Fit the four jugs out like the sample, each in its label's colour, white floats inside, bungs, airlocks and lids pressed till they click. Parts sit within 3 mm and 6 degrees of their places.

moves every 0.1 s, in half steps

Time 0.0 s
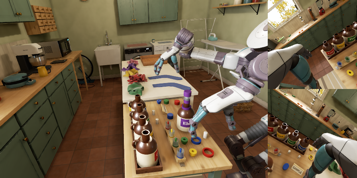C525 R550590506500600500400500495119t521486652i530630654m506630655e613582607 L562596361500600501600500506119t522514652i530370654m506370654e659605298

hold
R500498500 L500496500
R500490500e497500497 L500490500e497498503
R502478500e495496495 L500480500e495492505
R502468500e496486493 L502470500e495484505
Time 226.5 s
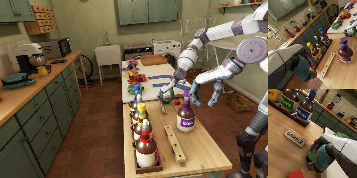C525 R554666540499600499400499494040t522527653i534587654m509588654e649553616 L567587393500600500589500455023t521464653i534421654m509420654e672576315

Rt500504500i500496500m500496500
Rt500499500i500501500
Rt500505499i499498500m499499500
Rt501518496i499492498m499494498
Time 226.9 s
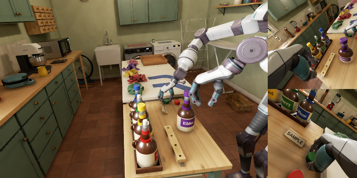C525 R554666540499600499400499494039t521527653i534586654m509586654e649553616 L567587393500600500589500455023t521464653i534421654m509420654e672576315

Rt502529492i498486497m499489496
Rt502522495i499489498m500491497
Rt502522494i498488497m500489496
Rt503523494
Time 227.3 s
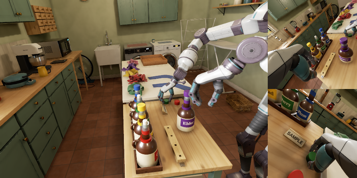C525 R554666540499600499400499494035t521530653i534585655m509586654e649553616 L567587393500600500589500455023t521464653i534421654m509420654e672576315

R498488500t503524494i498487497m499488496
R497466497t503525494
R488436484500500502500t503525493
R480416466502500501500t503526493m500488496e485470497
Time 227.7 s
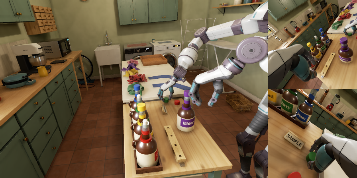C525 R553660540499600499400499494035t521530653i534585655m508586654e649551617 L567587393500600500589500455023t521464653i534421654m509420654e672576315

R466408448503500503500t503528492i498485496m500487496e468470487
R459410436503500503500t503530491m500486495e458474477
R455418430t503531490i498484495m500485495e452482470
R452416427503500503500e447482465
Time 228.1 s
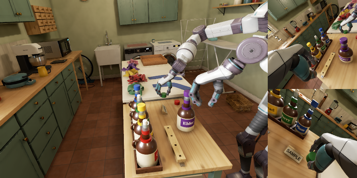C525 R546642528497600501400497494034t521530653i533585655m509586654e642546613 L567587393500600500589500455023t521464653i534421654m509420654e672576315

R452422425503500503500m499485495e444482460
R453426422503500505500t504531491e442484454
R449424421503500505500e441482450
R449428421503500505500e440482446
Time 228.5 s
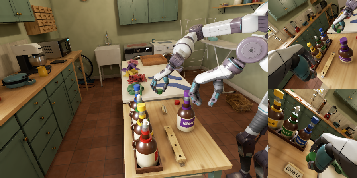C525 R536626513493600503400494494034t521530653i534585654m509586654e630542604 L567587393500600500589500455023t521464653i534421654m509420654e672576315

R449434419503500503500e439484442
R446432418503500505500e441482438
R446434416503500505500e441480431
R446436416503500505500e445480429
